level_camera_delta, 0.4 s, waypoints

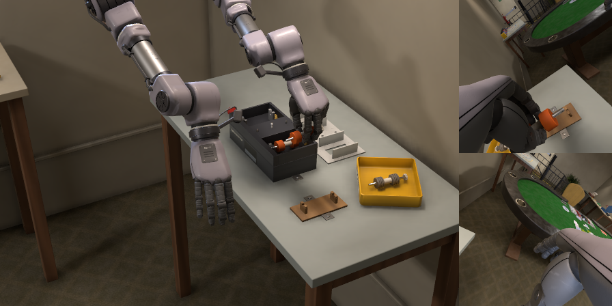R -43 957 1269, 0 100 0, 24 0 -97, 96, tips 15 -12 123, 26 105 124, 5 106 125, -16 106 122, -40 102 103. L 155 950 1519, 0 100 0, -51 0 86, 13, tips 15 -32 124, 22 -59 125, 5 -61 125, -12 -42 56, -28 -40 51. Base. Camera 1124, -1 55 84, 100 2 0

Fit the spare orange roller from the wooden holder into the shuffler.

R500500501500500500500 L500501501500500499487t502486495i499507497m500507497r500500500l500501501 B425428549
